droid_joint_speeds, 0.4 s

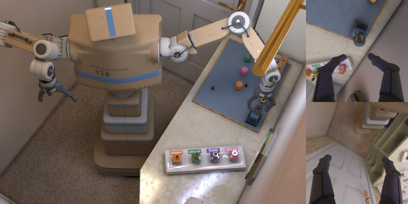R joints 158 28 -112 111 -84 59 75, 281 -225 1210, 0 0 -100, 0 100 0, 126, tips 0 -74 146, 0 74 147. L joints 25 121 -49 90 -55 31 -11, 214 675 1013, 22 -1 -98, 7 100 0, 54, tips 0 36 146, 0 -35 146. Torso joints 507. Base. Camera 1020 223 2571, -47 -3 -88, -2 100 -2

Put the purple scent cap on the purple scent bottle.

[0.00, 0.00, -0.01, -0.01, 0.00, 0.00, -0.01, 0.00, 0.000, 0.000, 0.000, 0.000, 0.000, 0.000, 1.00, 0.39, -1.01, 0.11, 0.18, -0.39, 0.89, 0.57, 0.000, 0.000, 0.000, 0.000, 0.000, 0.000, 0.000, 0.000, 0.000, 0.000]
